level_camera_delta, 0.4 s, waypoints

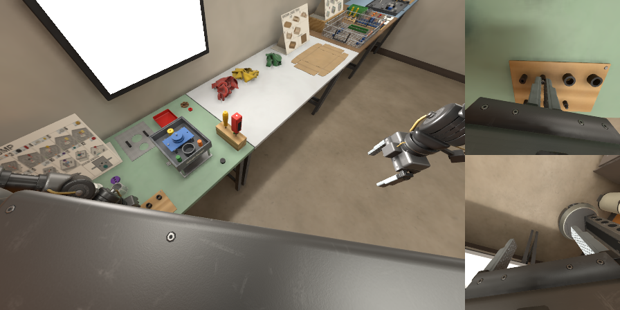R 489 468 234, 0 100 0, -21 0 -98, 110. L -439 736 137, 0 100 0, 83 0 56, 8. Base. Camera 1595, 0 86 52, 100 0 0

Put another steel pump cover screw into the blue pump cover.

R500500500 L547391592500500500492 B500500500
